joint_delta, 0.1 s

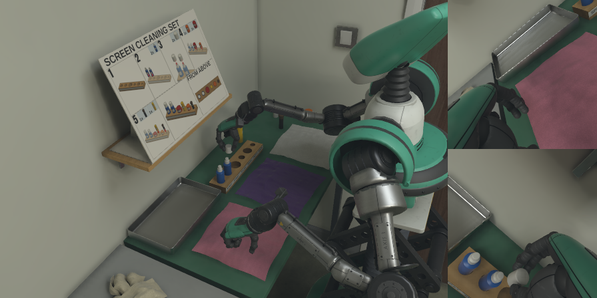R joints 47 12 -40 94 16 -88 35, 568 -31 136, -1 0 -100, 99 11 -1, 15, tips 15 30 124, 24 60 125, 7 60 125, -11 43 56, -22 42 51. L joints -41 44 30 143 39 -65 22, 327 329 86, -1 -1 -100, -100 0 1, 47, tips 15 -16 124, 24 -77 125, 7 -78 125, -10 -40 66, -22 -39 60. Torso joints 282. Base. Camera -90 1070 1029, 43 -70 -57, -87 -49 -5

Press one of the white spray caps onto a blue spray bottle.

R514501475488512513520485t502524491i497487495m499489495r501499500l500500500 L500500499499499501500500t500500500i500499500m500500500r500500500l500500499 B500500500
